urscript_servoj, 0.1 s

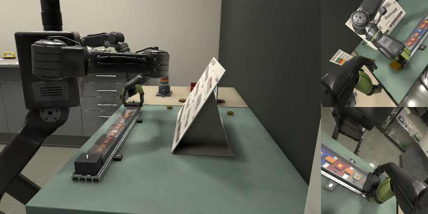R joints 85 -10 -93 72 122 -80 -82, 306 165 52, 1 -1 -100, -94 34 -1, 56, tips 16 9 124, 24 79 125, 7 80 125, -10 43 56, -22 42 51. L joints 85 98 -75 135 99 -60 -3, 328 296 145, 0 0 -100, -76 65 0, 48, tips 15 -15 124, 24 -78 125, 6 -78 126, -10 -40 66, -21 -39 59. Torso joints 379. Base. Camera 171 -990 368, 22 94 -28, 97 -23 0
servoj([1.4827, -0.1745, -1.6254, 1.2540, 2.1343, -1.3954, -1.4353]) # right
rq_move(106) # right
set_thumb([0.016, 0.009, 0.124]) # right
set_index([0.024, 0.079, 0.125]) # right
set_middle([0.007, 0.080, 0.125]) # right
set_ring([-0.010, 0.043, 0.056]) # right
set_little([-0.022, 0.042, 0.051]) # right
servoj([1.4888, 1.7071, -1.3107, 2.3634, 1.7316, -1.0453, -0.0450]) # left
rq_move(128) # left
set_thumb([0.015, -0.015, 0.124]) # left
set_index([0.024, -0.078, 0.125]) # left
set_middle([0.006, -0.078, 0.126]) # left
set_ring([-0.010, -0.040, 0.066]) # left
set_little([-0.021, -0.039, 0.059]) # left
set_torso([0.379])
set_base([0.000, 0.000, 0.0000])

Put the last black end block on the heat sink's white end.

servoj([1.4859, -0.1741, -1.6216, 1.2568, 2.1350, -1.3978, -1.4313]) # right
rq_move(71) # right
set_thumb([0.015, 0.002, 0.124]) # right
set_index([0.024, 0.090, 0.125]) # right
set_middle([0.007, 0.090, 0.125]) # right
set_ring([-0.010, 0.042, 0.058]) # right
set_little([-0.022, 0.041, 0.052]) # right
servoj([1.4891, 1.7068, -1.3101, 2.3642, 1.7312, -1.0460, -0.0435]) # left
rq_move(141) # left
set_thumb([0.015, -0.017, 0.124]) # left
set_index([0.024, -0.074, 0.125]) # left
set_middle([0.006, -0.074, 0.126]) # left
set_little([-0.022, -0.039, 0.059]) # left
set_base([0.000, 0.000, 0.0003])
